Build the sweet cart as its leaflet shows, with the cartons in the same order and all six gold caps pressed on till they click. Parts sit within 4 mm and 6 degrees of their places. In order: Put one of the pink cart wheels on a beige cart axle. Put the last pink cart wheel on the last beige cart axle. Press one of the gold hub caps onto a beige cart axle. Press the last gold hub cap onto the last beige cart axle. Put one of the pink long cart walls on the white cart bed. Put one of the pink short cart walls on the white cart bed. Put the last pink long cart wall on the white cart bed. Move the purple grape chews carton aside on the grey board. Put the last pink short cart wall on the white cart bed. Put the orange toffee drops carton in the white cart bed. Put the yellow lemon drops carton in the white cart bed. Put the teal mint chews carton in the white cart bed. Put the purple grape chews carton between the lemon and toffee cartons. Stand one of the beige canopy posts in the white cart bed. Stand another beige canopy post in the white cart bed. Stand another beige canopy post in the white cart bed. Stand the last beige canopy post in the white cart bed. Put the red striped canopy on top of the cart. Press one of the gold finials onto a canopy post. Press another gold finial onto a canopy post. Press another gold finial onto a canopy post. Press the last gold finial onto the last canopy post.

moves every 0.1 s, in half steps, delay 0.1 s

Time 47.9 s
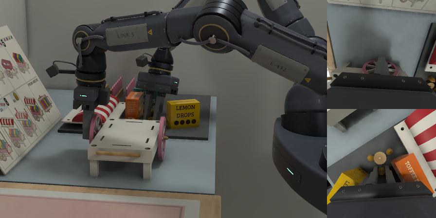C516 R496610590484595474415500552020e560498616 L460606535493600500510500600000e533532497

R504446497520482509500
R505450495524478511500
R507452491526476512500
R509454482526476512500
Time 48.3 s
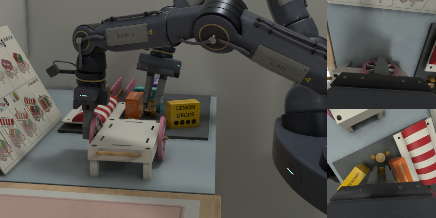C516 R496599590481596481411491544020e568492612 L461605534493600500510500600000e533532497

R513458476526476514500
R516464469526474514500
R517468465526476512500
R519476463526476512500
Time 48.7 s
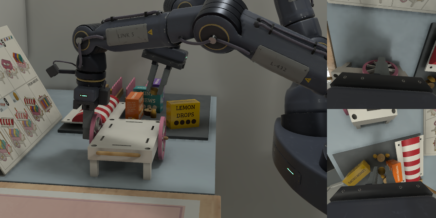C516 R498590586473596496406475524020e576488608 L461605534493600500510500600000e533532497

R520480461526476512500
R520486459526476512500
R521488454526476512500
R522492456526476512500
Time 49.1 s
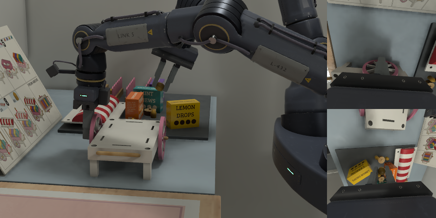C516 R502585578464593509407464500020e579486604 L461605534493600500510500600000e532532497

R522494456526474514500
R520498457524474513500
R520498457524476513500
R519500455526476512500
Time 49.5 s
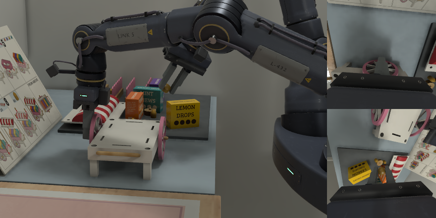C516 R506584567451585520414457472020e578485599 L461605534493600500510500600000e532532497

R521500454526476512500
R521502454526476514500
R519504455524476515500
R519506453526476512500
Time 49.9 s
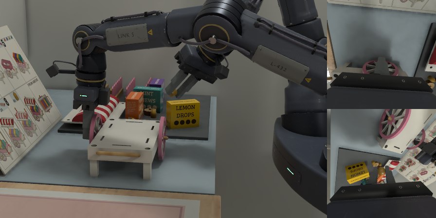C516 R510584558439575526425457449020e575485590 L461605534493600500510500600000e532532497

R517506455526476512500
R517510455526476512500
R517512453526476512500
R515514453526474514500
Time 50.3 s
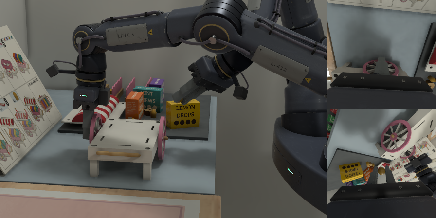C516 R513585549429565527438461431020e572486577 L461605534493600500510500600000e532532497

R514516455524474515500
R512522456524476513500
R508526458526476512500
R503530463526476514500
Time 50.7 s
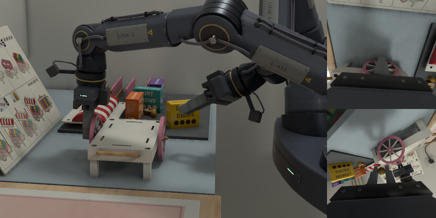C516 R516589539418552524457471415020e569490561 L461605534493600500510500600000e532532497

R497534468524476513500
R494538475524474513500
R489540481524476513500
R488538488524478511500
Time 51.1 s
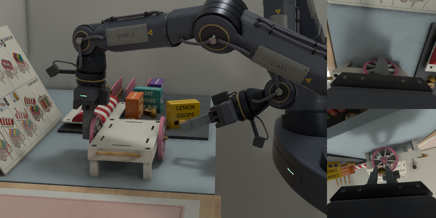C516 R516597531409539516478488403020e567499544 L461605534493600500510500600000e532532497

R487530494520482509500
R488516500509490507500
R490504501502496502500
R494500503
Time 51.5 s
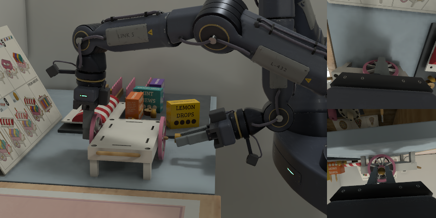C516 R513604529405530509491500400020e565508534 L461605534493600500510500600000e532532497

R498498502500500500500
hold
R502498500
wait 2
R502500502
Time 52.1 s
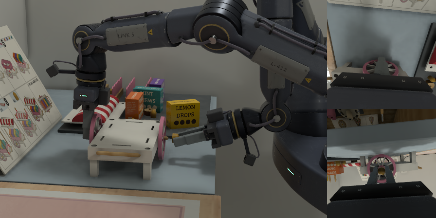C516 R512604529405531508491500400020e564508534 L461605534493600500510500600000e533532497

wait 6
R500500500
R496500501
R494498503
R494498503
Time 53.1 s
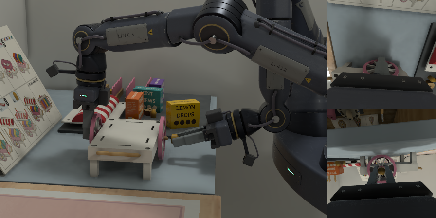C516 R511604529405531508491500400020e564509534 L461605534493600500510500600000e532532497

R494498503
R492498501
R492498501
R492500501
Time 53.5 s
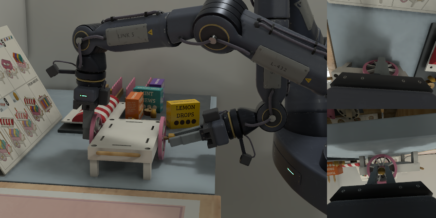C516 R509604530405531509491500400020e563508535 L461605534493600500510500600000e532532497

R494500501
R492498501
R494498503
hold
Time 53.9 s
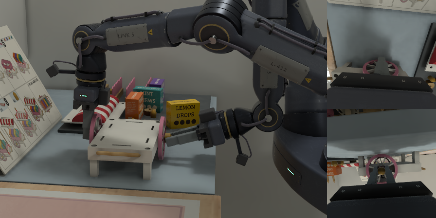C516 R507604530405531508491500400020e562508536 L461605534493600500510500600000e533532497

hold
hold
hold
R500500500
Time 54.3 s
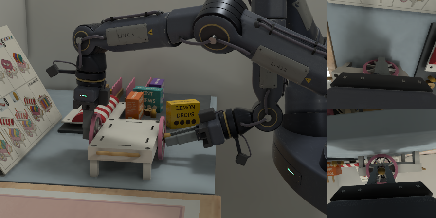C516 R507604530405531508491500400020e562508536 L461605534493600500510500600000e533532497

R496500501
R494498501
R490498501
R488498502
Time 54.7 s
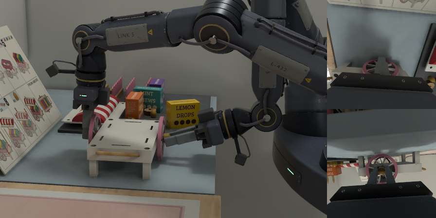C516 R506604530405531508491500400020e562508536 L460605534493600501510500600000e532532497

R484498502
R482498503
R480498501
R478498501
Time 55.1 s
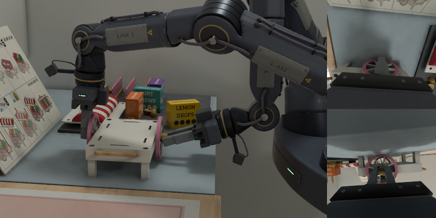C516 R505604530405531508491500400020e561508537 L459605534492600501510500600000e532533497

R474498504
R474498504 L514500502499500496500
R502498500500500500500 L502498500500500500500
hold
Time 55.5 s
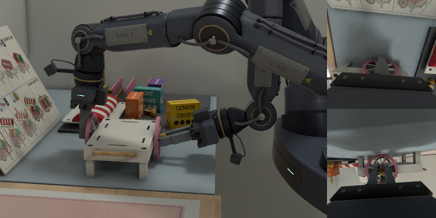C516 R504604530405532508492500400020e560508537 L459605534491600501509500600000e532533498

R502498500500500502500 L504496499
hold
hold
hold
R502498502498500502510
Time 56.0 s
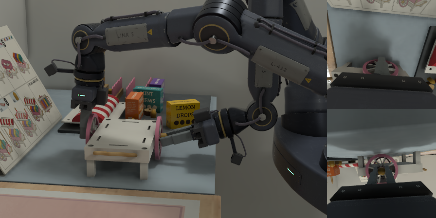C516 R504604530405531508491501400020e561508537 L459605534491600501510500600000e532532497

hold
hold
hold
hold
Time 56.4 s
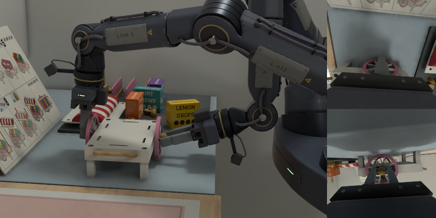C516 R504604530405531508491500400030e560509537 L459605534491600501510500600000e532532497

hold
R518484499 L502480500
R534468499500502500504 L502460500
R535452507490512501500 L502444502
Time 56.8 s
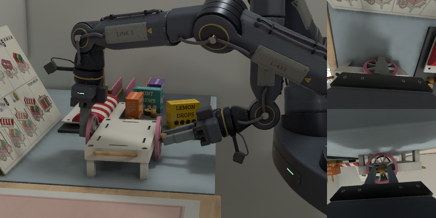C516 R507602530405531508491500400030e562507537 L459602534491600501510500600000e533532498

R523444521480522501500 L502438502
R510444539474526502500 L500432500
R500452553474528502500 L502434500500502500540
R491460564474528504500 L504440499500514500540
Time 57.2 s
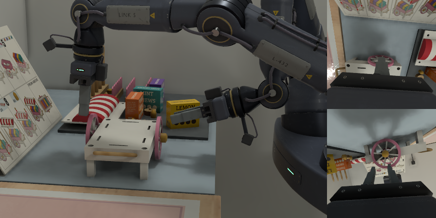C516 R511592534406531517479488403034e567498545 L459591534491600501510500600000e534529499

R488466569474528504500 L505448495498528498540
R484472569472528502500 L510454486498536498540
R482476569472528502500 L515458478498538498540
R482478569474528504500 L520464469498536498540
